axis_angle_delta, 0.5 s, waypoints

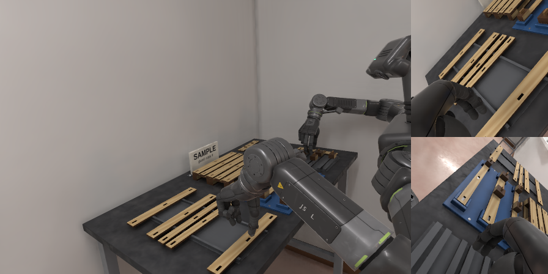R 451 -287 75, 1 1 -100, 0 100 1, 44, tips 15 18 124, 24 76 126, 6 76 126, -10 40 66, -22 39 60. L 335 452 129, 0 0 -100, -96 29 0, 41, tips 15 -19 125, 24 -75 126, 6 -75 126, -10 -40 66, -21 -39 60. Base. Camera 14 907 502, 65 -71 -27, -75 -66 -8

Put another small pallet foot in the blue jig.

right position: -0.2 -3.4 -2.2; rotation: -0.86 0.50 0.08 0.7; gripper: 4.4; thumb: 0.0 0.0 0.0; little: 0.0 0.0 0.0
left position: 0.0 0.0 0.0; gripper: 4.1; thumb: 0.0 0.0 0.0; index: 0.0 0.0 0.0; middle: 0.0 0.0 0.0; ring: 0.0 0.0 0.0; little: 0.0 0.0 0.0
base: 0.0 0.0 0.0
